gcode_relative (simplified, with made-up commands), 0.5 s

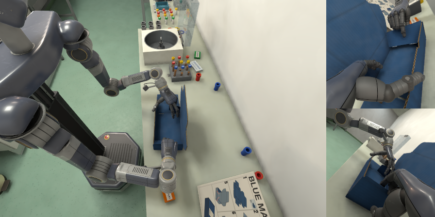R 489 -118 54, 3 44 -90, 1 90 44, 29, tips 16 15 124, 19 69 127, 6 48 65, -10 41 63, -21 40 57. L 498 112 41, 5 -21 -98, -69 70 -18, 86, tips 101 -12 85, 33 -106 122, 9 -119 121, -10 -40 65, -21 -39 60. Base. Camera 487 -425 838, -2 57 -82, 100 3 0

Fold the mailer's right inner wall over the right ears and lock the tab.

T1 G91 G1 X-0.1 Y4.0 Z-0.3 A0.0 B0.0 C0.0 S26.3
T2 G91 G1 X0.0 Y0.0 Z0.0 A0.0 B0.0 C0.0 S85.3
